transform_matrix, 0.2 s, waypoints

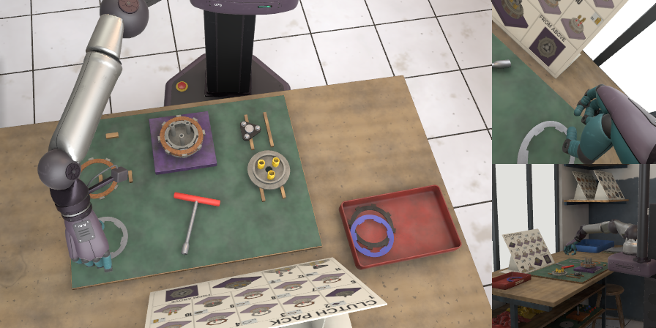R 768 -265 876, 0 0 -100, 94 34 0, 10, tips 17 29 107, 18 65 108, 6 44 74, -10 40 66, -22 39 60. Base. Camera 1056 -9 1949, -42 4 -90, 0 100 4
matrix: -0.343 0.939 -0.001 0.768 0.939 0.343 0.001 -0.265 0.001 -0.001 -1.000 0.876; gripper: 0.010; thumb: 0.017 0.029 0.107; index: 0.018 0.065 0.108; middle: 0.006 0.044 0.074; ring: -0.010 0.040 0.066; little: -0.022 0.039 0.060
base: 0.000 0.000 0.000

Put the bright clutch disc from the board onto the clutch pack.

matrix: -0.369 0.929 0.004 0.766 0.929 0.369 0.007 -0.265 0.005 0.007 -1.000 0.856; gripper: 0.011; index: 0.017 0.064 0.108; little: -0.021 0.039 0.059
